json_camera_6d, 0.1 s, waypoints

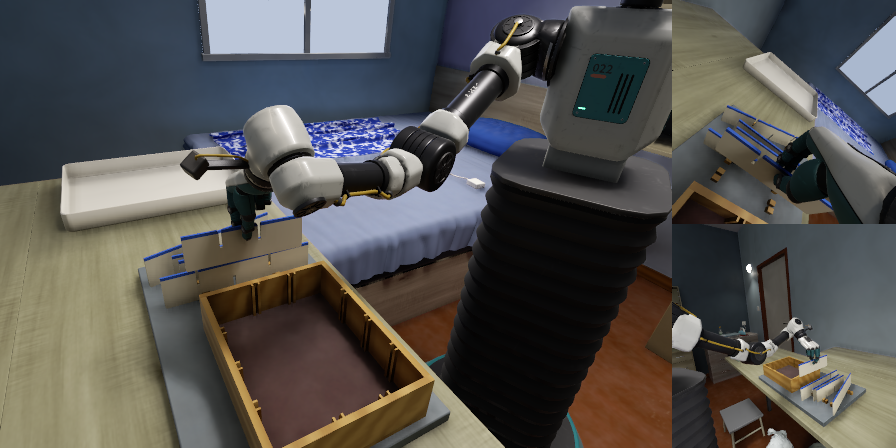R -153 11 673, -8 84 53, -49 -50 71, 0, tips 15 39 124, 23 54 125, 5 53 125, -10 43 56, -22 41 51. Base. Camera 512, 5 -87 -48
{"arm": {"position": [-0.153, 0.011, 0.673], "rotation": [-0.866, 0.204, -0.456, -0.493, -0.501, 0.712], "gripper": 0.000, "thumb": [0.015, 0.039, 0.124], "index": [0.023, 0.054, 0.125], "middle": [0.005, 0.053, 0.125], "ring": [-0.010, 0.043, 0.056], "little": [-0.022, 0.041, 0.051]}, "base": [0.000, 0.000, 0.000]}

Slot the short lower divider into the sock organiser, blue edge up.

{"arm": {"position": [-0.152, 0.010, 0.672], "rotation": [-0.851, 0.218, -0.478, -0.519, -0.494, 0.698], "gripper": 0.000, "thumb": [0.016, 0.055, 0.118], "index": [0.021, 0.045, 0.122], "middle": [0.005, 0.044, 0.121], "ring": [-0.010, 0.043, 0.056], "little": [-0.021, 0.041, 0.051]}, "base": [0.000, 0.000, 0.001]}
